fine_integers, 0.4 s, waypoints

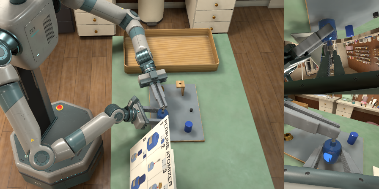R 705 -9 46, 67 58 -47, 66 -75 0, 55. L 699 -7 122, 64 -73 -26, 75 66 1, 11. Base. Camera 946 -913 1342, -23 59 -77, 93 37 1
70526,-876,4606,-22682,-8463,-13610,5490,69924,-675,12197,7811,17047,-5884,1076,0,0,0

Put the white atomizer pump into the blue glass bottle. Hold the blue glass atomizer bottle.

70531,-890,4498,-22748,-8581,-13599,4493,69913,-679,10819,7806,17056,-5869,0,0,1,-7
